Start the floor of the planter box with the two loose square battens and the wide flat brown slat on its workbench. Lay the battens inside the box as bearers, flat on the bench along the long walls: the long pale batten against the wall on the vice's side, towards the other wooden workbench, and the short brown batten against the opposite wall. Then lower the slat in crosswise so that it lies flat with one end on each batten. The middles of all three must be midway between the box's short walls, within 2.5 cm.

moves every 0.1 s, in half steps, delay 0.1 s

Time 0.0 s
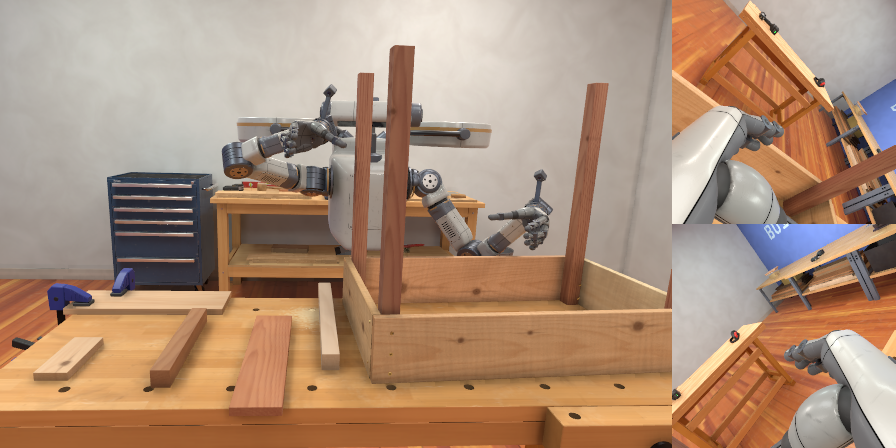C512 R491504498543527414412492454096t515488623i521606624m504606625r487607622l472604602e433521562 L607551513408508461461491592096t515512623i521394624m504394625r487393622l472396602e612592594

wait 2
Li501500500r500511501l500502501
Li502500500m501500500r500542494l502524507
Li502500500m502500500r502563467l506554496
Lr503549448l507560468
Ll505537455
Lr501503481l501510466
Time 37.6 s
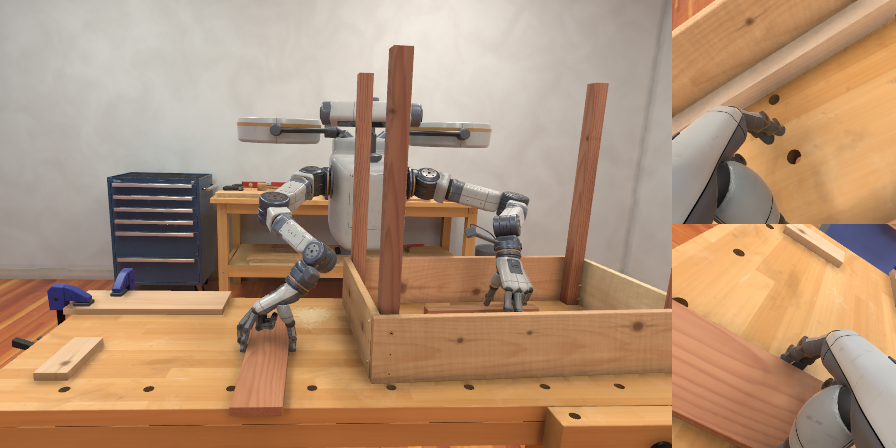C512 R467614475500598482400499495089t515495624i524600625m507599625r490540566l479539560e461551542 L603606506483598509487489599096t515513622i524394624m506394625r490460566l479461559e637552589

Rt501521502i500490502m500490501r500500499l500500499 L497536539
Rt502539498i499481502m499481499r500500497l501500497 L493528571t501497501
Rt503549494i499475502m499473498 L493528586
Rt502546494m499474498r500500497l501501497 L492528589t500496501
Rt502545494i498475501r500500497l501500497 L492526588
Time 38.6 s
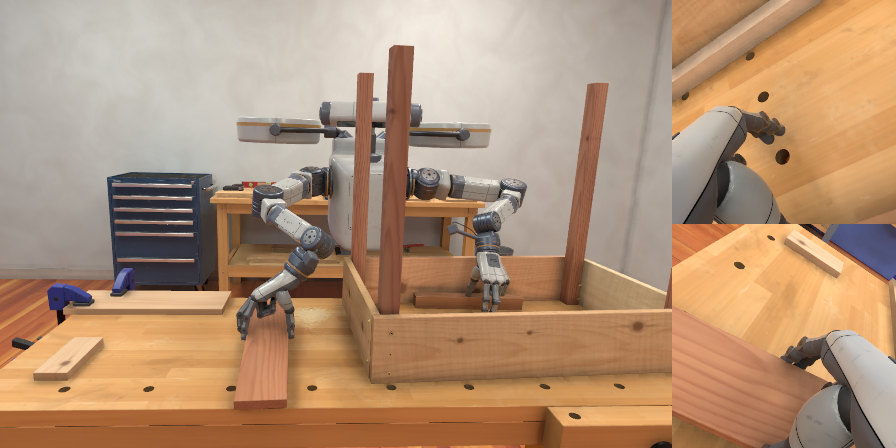C512 R467605476503598482401501489082t515500625i523597626m506597625r491540559l479540553e457547543 L599609533484598511487487598096t517513622i524394624m506394625r490460566l479461559e642544606

R479452521492466493500t503544494i499478501m500477498l500501499 L499500489492500498500t498495500
R479464521492464493500r499501499l500501499 L498474466488500498500t498494501
R479470521492464493500t503543495l500501499 L494452458480500502500t498495501
R477470522492464493500 L491444468478500504500t500501500
R477468520491466495500t502541496i499479502m499478499r500501499e445484557 L491446474477500506500t500504500
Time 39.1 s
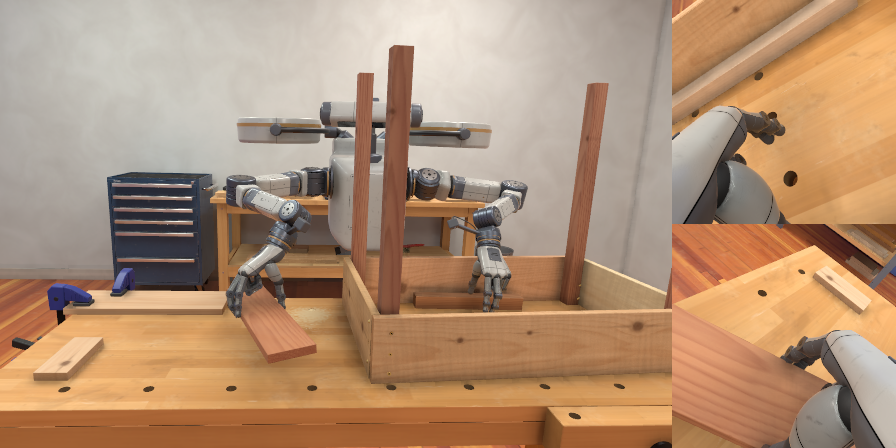C512 R461594481515596477410504457082t515500625i523597626m507597625r490542557l478541552e437541555 L598602527483599504487494599096t514508623i524394624m506394625r490460566l479461559e642545604

R479470521491464495500e451484558 L493448475477502506500t501504500
R479472521492464493500r500501499 L493450475477502506500
R479470521492466493500i499479501 L491448474479502506500
R482468518492464493500t503543495i499478501m500477498 L491448474479502506500
R487472515494466494500 L490454476480502504500
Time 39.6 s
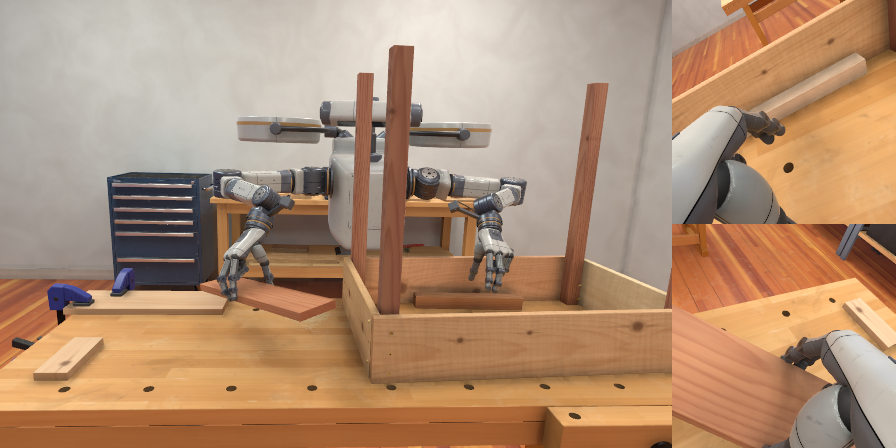C512 R456585487528593476429502429082t514500625i523597626m506597625r490543556l478542551e423538572 L595588519478596484489513598096t515513623i524394624m506394625r490460566l479461559e642542606

R493482510495480496500 L494470486
R497492503
R500498500500500500500
Rt503542495i499479501
hold
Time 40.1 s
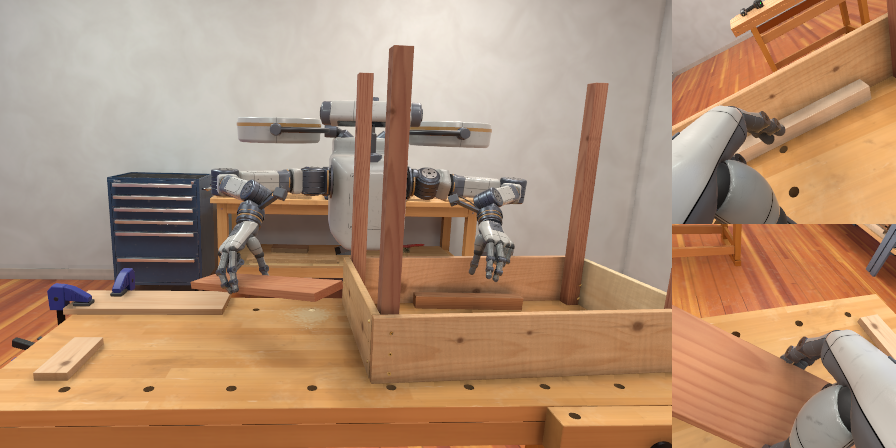C512 R455582488532592477439501421082t514500625i524597626m507597625r490543556l478542551e420538579 L594583516477595478489520597096t515512623i524394624m506394625r490460566l479461559e642541606

R500500500
Rt504541496m499478499
hold
R499498502498498499500 L501496498498500501500
R500486506497484497500t503540496i499480501m500479499 L495480488491500503500
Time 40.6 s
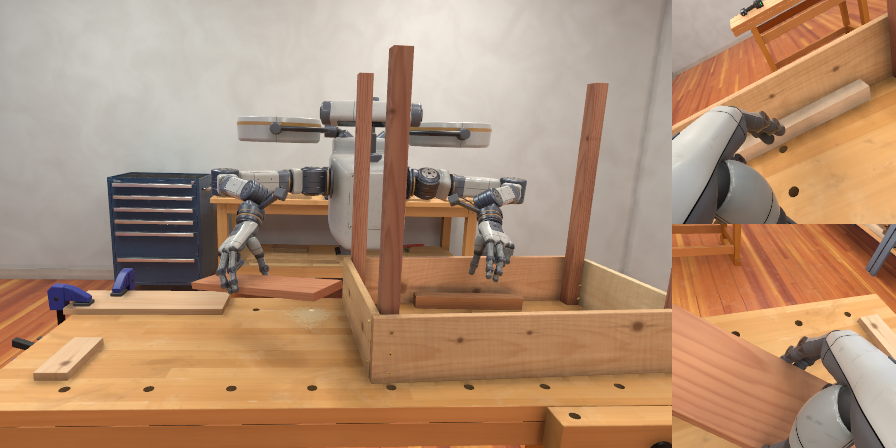C512 R455582488532592477439501421082t515499625i523597626m506597625r490543556l478542551e420538579 L594583516477595478489520597096t515512623i524394624m506394625r490460566l479461559e642541606

R503474511495470496500 L492462479484502506500
R512464510495464496500 L489452474479502506500
R525464506494464498500 L489450474479502506500
R551462499496466501500 L487450473484502506500
R575462493499466502500t502539497i499481502 L485452473486502506500
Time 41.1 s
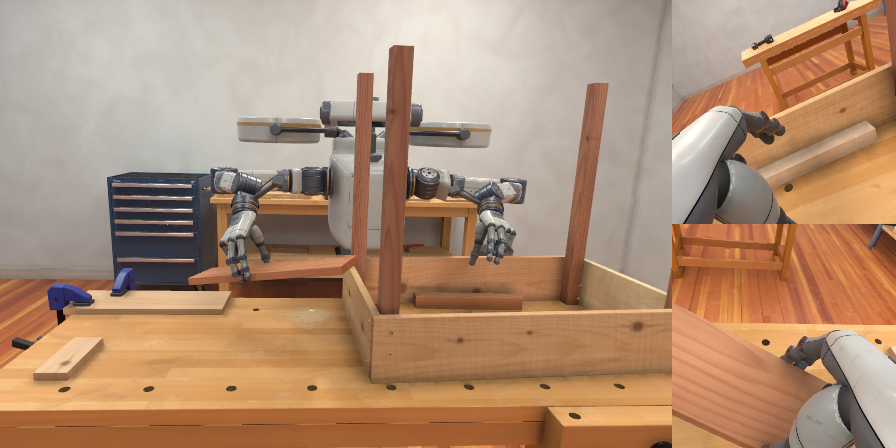C512 R459574490539590483464498407083t515499625i523597626m506597625r490543556l478542551e418537583 L591571509472589463489535593096t515512623i524394624m506394625r490460566l479461559e642541605

R594464487501468504500 L481454471490502505500
R601468485501474504500e534480435 L480456471496502505500
R602472487500478506500t502541496i499480501 L472458469505502506500e488512444
R607476491498480506500t502542495i499479501m500478498 L468460467511502505500e480508429
R609482491499484504500 L463468470518502503500e475504424
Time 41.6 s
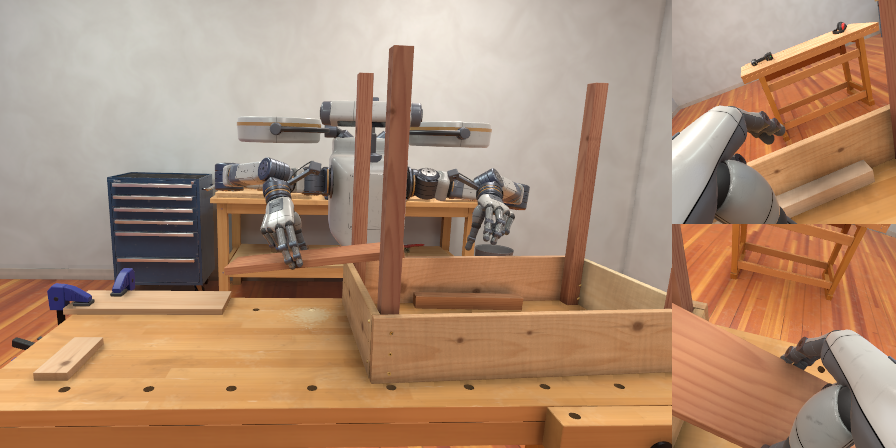C512 R486566488538592494489497401083t515499625i523597626m506597625r490543556l478542551e425533569 L585559501466586462489537592096t515512623i524394624m506394625r490460566l479461559e640545595

R608488495499486504500 L461476471524502503500
R607492499496488505500 L460478473527502502500
R610494502496490505500t503541496i499480501m499478499 L459480475527502502500
R610496502496492505500e570482448 L461482476527502502500
R608498501496492505500t503539497i499481502m499479499e575480454 L465484477524502503500
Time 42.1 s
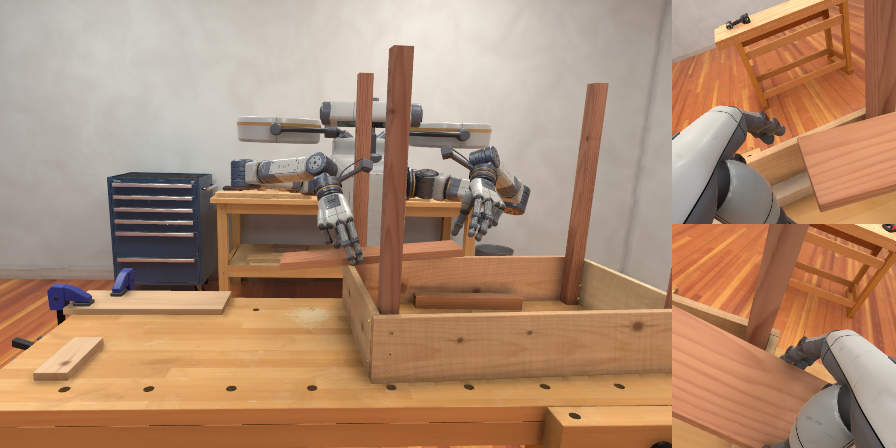C512 R516563487533594496502496400082t515499624i524597626m506597625r490543556l478542551e441530553 L574553494463591484490514599096t515512623i524394624m506394625r490460566l479461559e631544574

R606498503495492503500e577486459 L479490487514502502500
R603498504495492503500e580490464
R564498503t502540496i499480501
R518498501t503542496i499479501m500478499
R498498499
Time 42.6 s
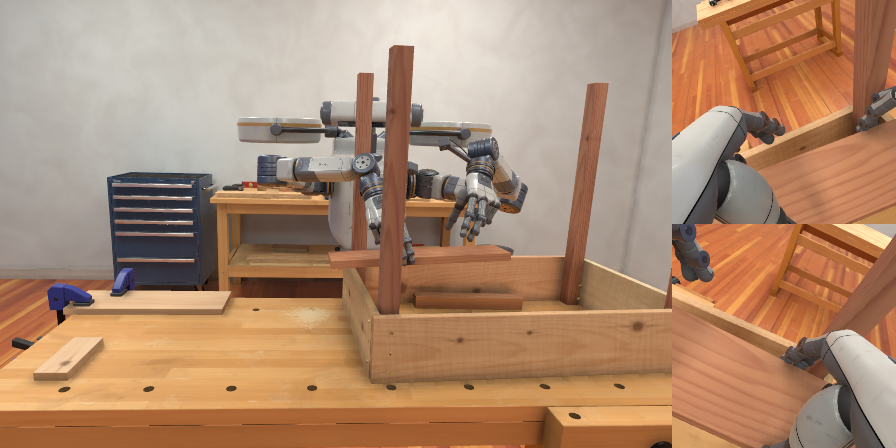C512 R539563488530595496507493401083t515499624i523597626m506597625r490543556l478542551e460526543 L570551492462592493492505600096t515512623i524394624m506394625r490460566l479461559e625541566

L498498499
L508500502
L543500515501500498500
L581498529504498495500
L600498535504498495500
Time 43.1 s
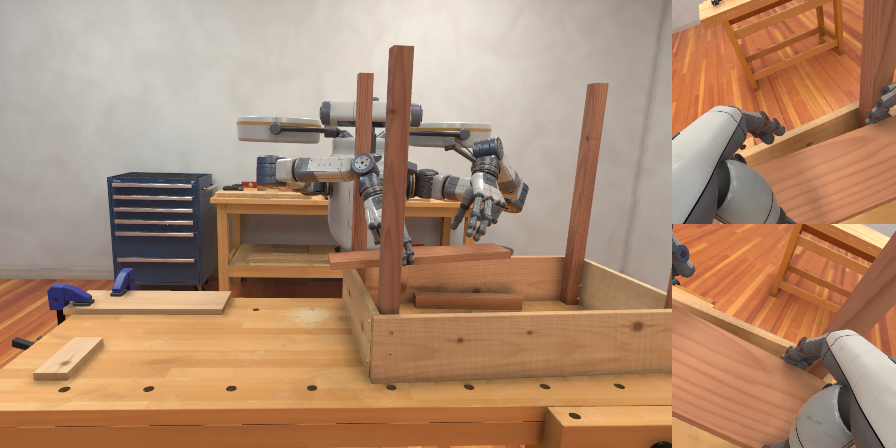C512 R539563488531595495507493401082t515499624i524597626m507597625r490543556l478542551e460526543 L577551494463593493491504600096t515512623i524394624m506394625r490460566l479461559e627541568

L600500535504500495500
L596510535504500493500
L588524539505498491500
L567552541507498492500
L540578539507500490500
